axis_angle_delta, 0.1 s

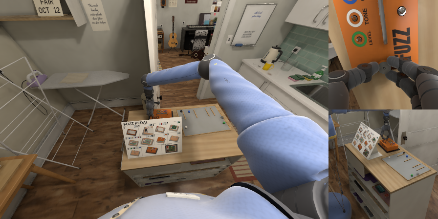R 841 17 81, 0 0 -100, -95 31 0, 12, tips 0 -19 175, 15 16 177, -15 15 177. Base. Camera 139 -14 869, 68 -9 -73, -13 -99 0

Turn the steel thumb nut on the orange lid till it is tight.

position: -0.1 -0.1 0.0; rotation: 0.00 0.00 -1.00 26.0; gripper: 0.0; thumb: 0.0 1.5 -0.6; index: 0.0 -1.2 -0.4; middle: 0.0 -1.2 -0.4
base: 0.0 0.0 0.0
